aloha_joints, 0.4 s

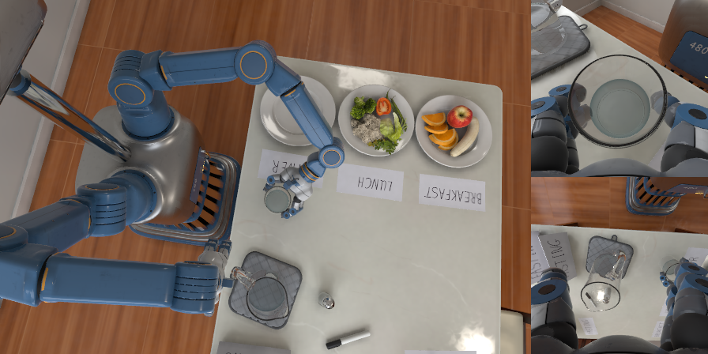R joints -3 -6 -3 108 -21 78 -86, 341 -285 316, 0 0 -100, 0 100 0, 115, tips 0 -72 116, 15 70 117, -15 70 117. L joints 9 70 32 70 -2 75 -25, 462 -58 63, -55 -60 -58, -72 69 -2, 70, tips 0 47 116, 15 -46 118, -15 -45 118. Torso joints 66. Camera 443 -215 1100, -3 21 -98, 99 15 0
[0.164, 1.228, 0.557, 1.226, -0.041, 1.312, -0.440, 0.61, 0.000, 0.047, 0.116, 0.015, -0.046, 0.118, -0.015, -0.045, 0.118, -0.046, -0.099, -0.060, 1.883, -0.364, 1.367, -1.508, 1.00, 0.000, -0.072, 0.116, 0.015, 0.070, 0.117, -0.015, 0.070, 0.117, 0.066]

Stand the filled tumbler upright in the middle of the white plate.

[0.164, 1.227, 0.557, 1.227, -0.041, 1.312, -0.441, 0.46, 0.000, 0.020, 0.108, 0.015, -0.022, 0.112, -0.015, -0.022, 0.113, -0.046, -0.099, -0.060, 1.883, -0.364, 1.367, -1.508, 1.00, 0.000, -0.072, 0.116, 0.015, 0.070, 0.117, -0.015, 0.070, 0.117, 0.066]
